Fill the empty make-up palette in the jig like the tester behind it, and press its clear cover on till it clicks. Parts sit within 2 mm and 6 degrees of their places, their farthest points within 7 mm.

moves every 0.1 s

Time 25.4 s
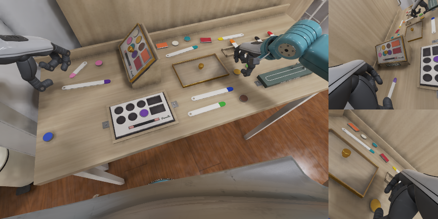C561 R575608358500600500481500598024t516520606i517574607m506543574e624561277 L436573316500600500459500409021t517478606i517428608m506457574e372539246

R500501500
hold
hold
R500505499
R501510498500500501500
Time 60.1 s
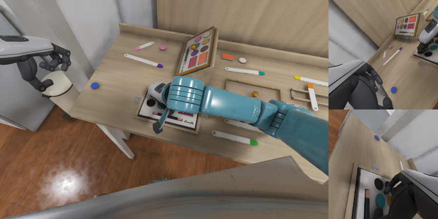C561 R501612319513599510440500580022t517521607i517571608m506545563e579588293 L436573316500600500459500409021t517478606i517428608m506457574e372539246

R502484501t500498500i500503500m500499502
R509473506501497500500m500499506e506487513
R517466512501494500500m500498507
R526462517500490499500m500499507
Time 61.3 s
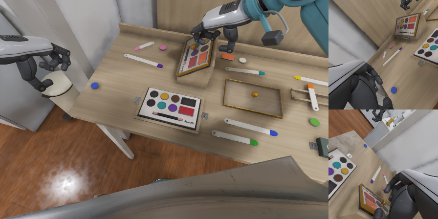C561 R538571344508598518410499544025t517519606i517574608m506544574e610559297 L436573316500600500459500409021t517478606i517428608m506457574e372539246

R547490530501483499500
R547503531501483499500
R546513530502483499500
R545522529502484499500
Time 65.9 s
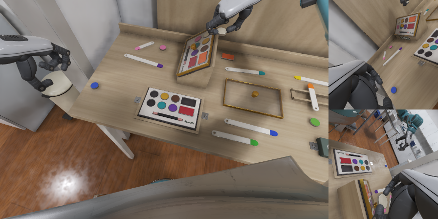C561 R544569354495597524403500476014t517526607i517566608m506544563e604557303 L436573316500600500459500409021t517478606i517428608m506457574e372539246

R453514478499496500500t500501499m500500501
R455523479500496500500t499501499m500499503
R458530480500496501500i500496499
R460533481500496501500
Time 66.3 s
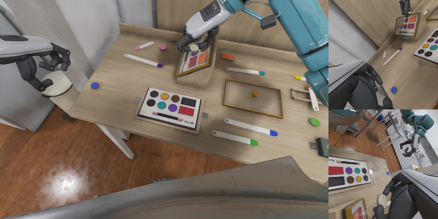C561 R522578344493597523404500470014t517526607i518566608m506544565e596564305 L436573316500600500459500409021t517478606i517428608m506457574e372539246

R461535482500497500500
R461535482500497500500
R461535481500497501500m500500501
R463535482500497501500
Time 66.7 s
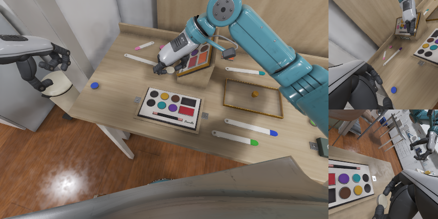C561 R505592336492597523406500466014t517526607i517566608m506544566e587572304 L436573316500600500459500409021t517478606i517428608m506457574e372539246

R467536484500497500500t500503498i501495498m500500499
R473534487500497500500
R483528492m500501498
R492521496t500502499
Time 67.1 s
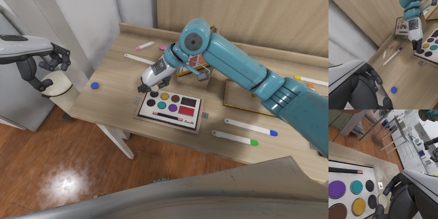C561 R494606331491597522407500462014t517526607i517566608m506544565e580579302 L436573316500600500459500409021t517478606i517428608m506457574e372538246

R498512499t500501499i501496499
Rm500499501
Rm500499502
hold
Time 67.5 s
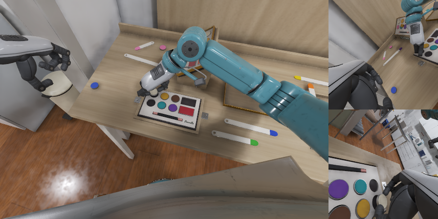C561 R493610330491597522407500462014t517526607i518566608m506544566e579580301 L436573316500600500459500409021t517478606i517428608m506457574e372539246

R500500500
R500503500
R500506501
R500506501
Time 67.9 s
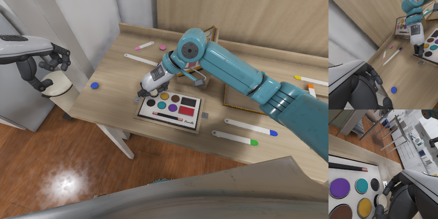C561 R493611331491597522407500463014t517526607i518566608m506544566e579581300 L436573316500600500459500409021t517478606i517428608m506457574e372539246

R500505500i500497499
R500504500t500501500i500499500
Rt500499500i500501500
R500502500t500498500
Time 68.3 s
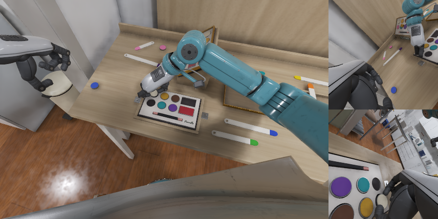C561 R493612331491597522407500462015t517525607i518566608m506544566e579581300 L436573316500600500459500409021t517478606i517428608m506457574e372539246

Rt500497499i500503500
Rt500497500
Rt499496500i499506501
Rt499498500i499506501
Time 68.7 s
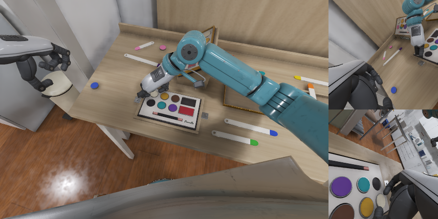C561 R493612331491597522407500462020t517521607i518569607m506544566e579581300 L436573316500600500459500409021t517478606i517428608m506457574e372539246

Ri499506501
R500500500
R500494500i500504501
R500486502500501500500t500498500i499507501m500500502
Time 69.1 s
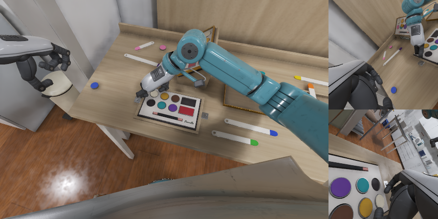C561 R493611331491597522407500463023t516521607i517574608m506544567e579581300 L436573316500600500459500409021t517478606i517428608m506457574e372539246

R501477509500505500500i499503500m500500505
R502471518499510499500t500499500i499500500m500500506
R503472527497514499500m500500505
R503477532496517499500
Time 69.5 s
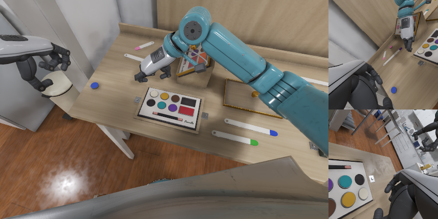C561 R494600339495598520402500478025t516519607i516575608m506544573e578576304 L436573316500600500459500409021t517478606i517428608m506457574e372539246

R503481535496519500500
R504483535496519500500m500500501
R505485535497519500500
R504485535497518500500
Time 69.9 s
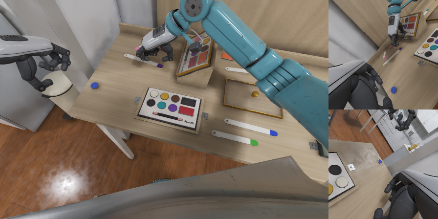C561 R496593354501599515400500505025t516519607i516575608m506544574e574571309 L436573316500600500459500409021t517478606i517428608m506457574e372539246

R504487535497518500500
R504490535496519500500
R504495534496519501500
R505500535497519501500
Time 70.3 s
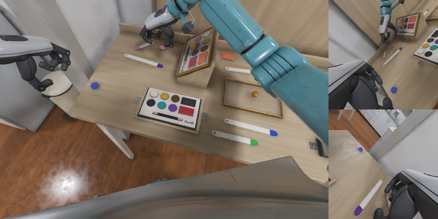C561 R498589368503600508405500532025t516519607i516575608m506544574e569565313 L436573316500600500459500409021t517478606i517428608m506457574e372539246

R505507535498519501500
R505513535498519502500
R504520534497518502500
R504524534497518502500
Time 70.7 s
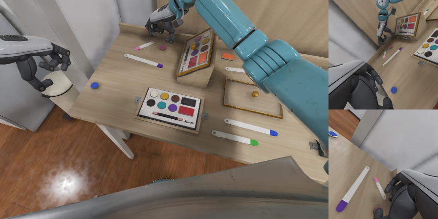C561 R500594381503600503416501554025t516519607i516575608m506544574e563563314 L436573316500600500459500409021t517478606i517428608m506457574e372539246

R504527532498517502500
R504528528499515502500
R503525519500510501500
R501521509500505501500
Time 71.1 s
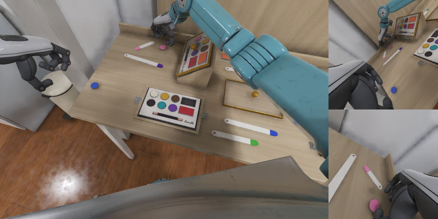C561 R501606392500600499429501571025t516519607i516575608m506544574e555560315 L436573316500600500459500409021t517478606i517428608m506457574e372538246

R500513503
R500505501
hold
hold
R500506499
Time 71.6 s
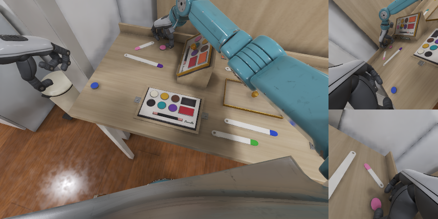C561 R501609393500600500430500571025t516519607i516575608m506544574e554561315 L436573316500600500459500409021t517478606i517428608m506457574e372539246

R500512499501500499500
R500514499
R500511500t500502500i500497500
R500509500t501504500i501494500
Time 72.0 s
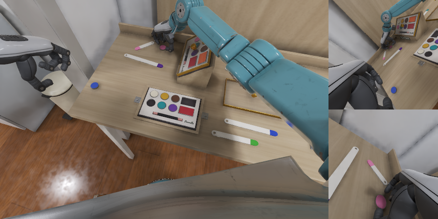C561 R501614393501600501430500571024t516520607i516575608m506544574e553563314 L436573316500600500459500409021t517478606i517428608m506457574e372539246

R499507500
R499504500i501494500
Rt500501500i501495500
Rt500501500i501495500
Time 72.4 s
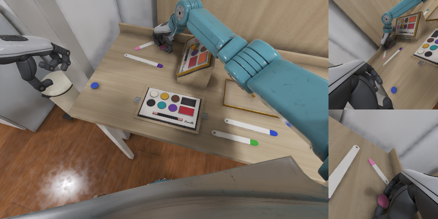C561 R501615393500600501430500571017t517523607i517567608m506544574e552563314 L436573316500600500459500409021t517478606i517428608m506457574e372539246

Rt500503500i500495500
Rt500500499i500499500
Rt500502499i500498499m500500499
R501501500t500504498i501496498m500500497
R501495500t500505499
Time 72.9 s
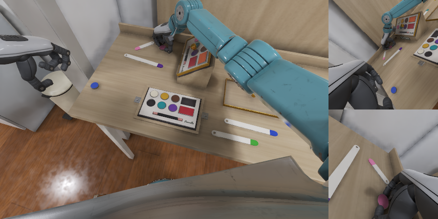C561 R501615393500600501430500571015t517525606i518565607m506544573e552563314 L436573316500600500459500409021t517478606i517428608m506457574e372539246

R501488499t500505499i501494499m500500497
R499478493500501500500t500503499i500495499m500500497
R497474484t500501499i500497499m500500497e521505499
R496478469500502500500i501496498m500500497
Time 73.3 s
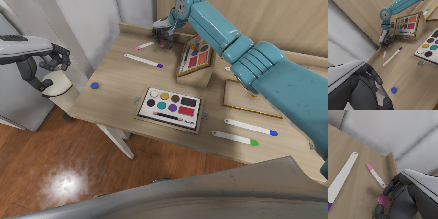C561 R501609391501600501430500572014t517526607i517566608m506544569e558564314 L436573316500600500459500409021t517478606i517428608m506457574e372538246

R494485455500502501500t500502499m500500497
R493493447499502501500i501495498m500500497
R492497445499503500500t500503499i501494498m500500497
R492500445499503500500t500504498
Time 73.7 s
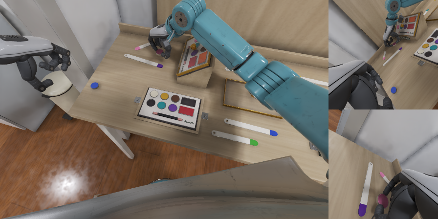C561 R498603372500600501433499574014t518526607i518566608m506544566e569574308 L436573316500600500459500409021t517478606i517428608m506457574e372539246

R492500445499503500500i501493497m500501498
R492500445499503500500
R492500445499502500500
R492501446499502500500m500500499
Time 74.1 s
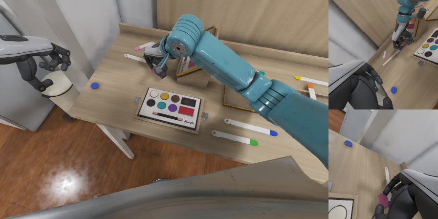C561 R495603349500600501436499577014t518526607i518566608m506545563e573582301 L436573316500600500459500409021t517478606i517428608m506457574e372539246

R492502447499503500500
R493506450499503500500
R494510457499502500500
R496514472
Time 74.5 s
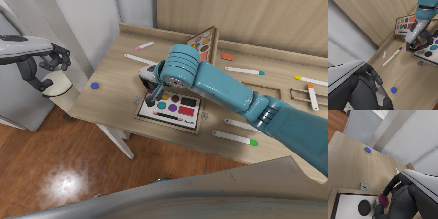C561 R492605325500600500440499580014t518526607i518566608m506545563e572588295 L436573316500600500459500409021t517478606i517428608m506457574e372539246

R497515486e502505493
R499510496t499502499i500495498
Rt499500499i500496498m500500501
Rm500500502
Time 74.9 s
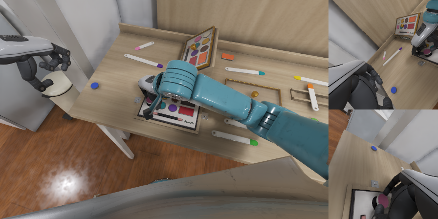C561 R491610322500600500440500580014t517526607i517566608m506545563e573590293 L436573316500600500459500409021t517478606i517428608m506457574e372539246

R500500500m500500503
R500501500
R500504499
R500506499
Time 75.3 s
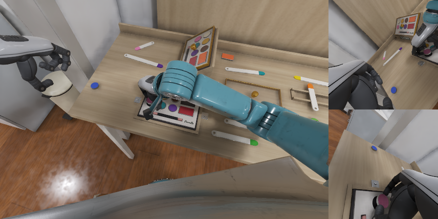C561 R491610322500600500440500580015t517525606i517566608m506545566e573590292 L436573316500600500459500409021t517478606i517428608m506457574e372539246

R500507500
R500506500i501497499m500500501
Rt500501500i500499500
R500502500t500499500i500501500m500500499
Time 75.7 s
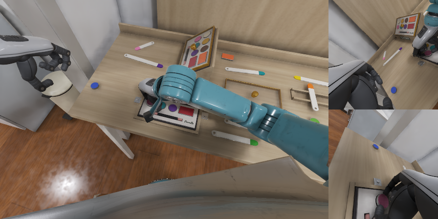C561 R491613321500600500440500580015t517525606i518566608m506545566e574591291 L436573316500600500459500409021t517478606i517428608m506457574e372539246

Rt500498500i500501500m500500499
Rt500497500i500502500
Rt499497500i499503500
Rt499497500i499504500
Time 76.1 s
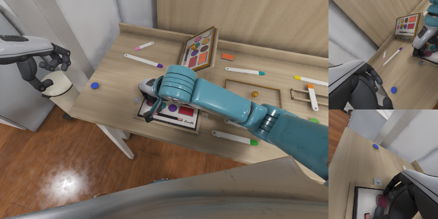C561 R491613321500600500440500580019t517522607i517567607m506545565e574591291 L436573316500600500459500409021t517478606i517428608m506457574e372539246

Rt499497500i499504500
hold
R500499500t500499500
R500493500
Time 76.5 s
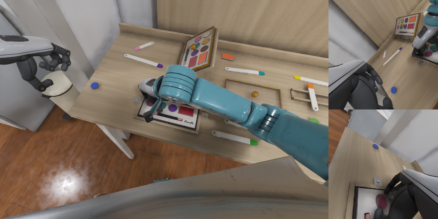C561 R491612321500600500440500580023t516519606i517571607m506545565e574591291 L436573316500600500459500409021t517478606i517428608m506457574e372539246

R501485501t501503500i500498501m500499509
R507474505500501500500t501509500i501492501
R515466509t501512500i501490500
R524462514500501500500t501511500i501494500
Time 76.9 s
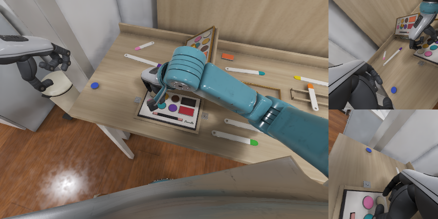C561 R495601324500600500440500580010t517529607i518563608m506544574e574588295 L436573316500600500459500409021t517478606i517428608m506457574e372539246

R531461519501501500500t500502500i500499499
R535462521501502500500t500497499i501498499m500500499
R537464522t500497500i500498500m499500500
R537464522500502500500t500502500
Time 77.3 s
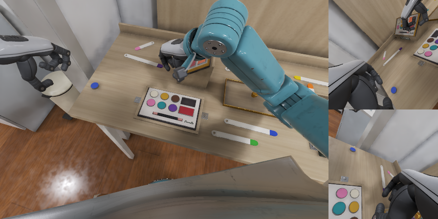C561 R510585333499600501442499582009t517529606i518561608m506543574e582580300 L436573316500600500459500409021t517478606i517428608m506457574e372539246

R537464523m500500501e524475510
R537465523500502500500t500501500e530468510
R538465523t500502499i500497499m500500499e530468508
R539466523500502500500t500501500i500499500m500501500e525474503
